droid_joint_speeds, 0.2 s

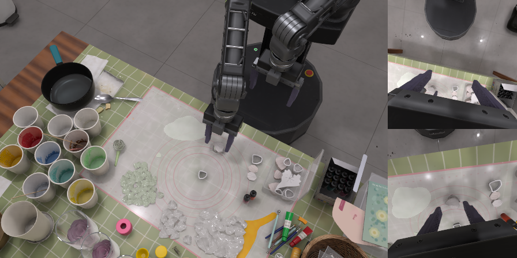R joints -30 74 -18 52 -7 53 23, 671 57 50, 20 1 -98, -9 100 0, 59. L joints -13 25 0 98 -22 64 24, 513 141 205, 0 0 -100, 0 100 0, 110. Torso joints 530. Camera 1122 267 1100, -38 -26 -89, -52 85 -2

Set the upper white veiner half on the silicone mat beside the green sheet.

[0.04, 0.10, 0.00, -0.01, 0.00, -0.10, 0.01, 0.46, 0.00, 0.00, 0.00, 0.00, 0.00, 0.00, 0.00, 0.00, 0.000]
